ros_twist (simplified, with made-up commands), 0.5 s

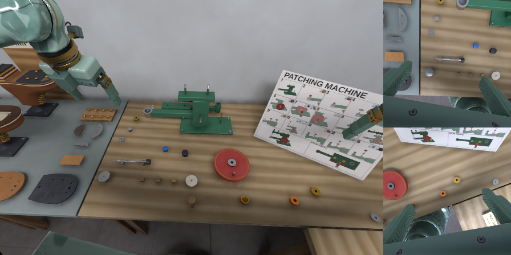R 430 -341 322, 20 0 -98, 0 -100 0, 110. L 430 341 322, 20 1 -98, 0 -100 -1, 110. Base. Head 12 49. Camera 131 15 607, 65 13 -75, 20 -98 0

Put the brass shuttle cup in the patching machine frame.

right_twist: {linear: {x: 0.000, y: 0.000, z: 0.000}, angular: {x: 0.00, y: 0.00, z: 0.00}}
right_gripper: {position: 0.110}
left_twist: {linear: {x: 0.000, y: 0.000, z: 0.000}, angular: {x: 0.00, y: 0.00, z: 0.00}}
left_gripper: {position: 0.110}
cmd_vel: {linear: {x: 0.100, y: -0.038}, angular: {z: 0.216}}
head: {pan: 0.00, tilt: 0.00}
